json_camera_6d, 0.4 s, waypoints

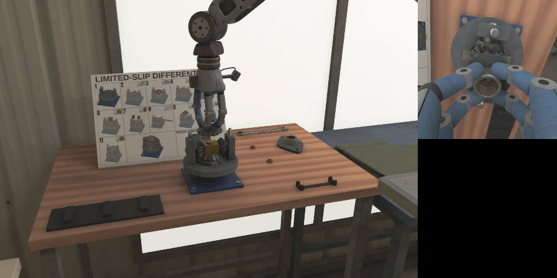R 1 -44 983, 1 93 37, 43 33 -84, 7, tips 19 -11 145, 18 12 146, -18 11 145, -18 -11 146. Base. Camera 496, -2 -93 -37
{"arm": {"position": [0.001, -0.044, 0.983], "rotation": [0.902, -0.169, 0.397, 0.431, 0.326, -0.841], "gripper": 0.007, "thumb": [0.019, -0.011, 0.145], "index": [0.018, 0.012, 0.146], "middle": [-0.018, 0.011, 0.145], "ring": [-0.018, -0.011, 0.146]}, "base": [0.000, 0.000, 0.000]}

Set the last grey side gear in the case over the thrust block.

{"arm": {"position": [0.002, -0.037, 0.987], "rotation": [0.901, -0.172, 0.398, 0.433, 0.328, -0.839], "gripper": 0.000, "thumb": [0.018, -0.004, 0.142], "index": [0.018, 0.000, 0.140], "middle": [-0.018, 0.000, 0.141], "ring": [-0.018, 0.003, 0.140]}, "base": [0.000, 0.000, 0.000]}
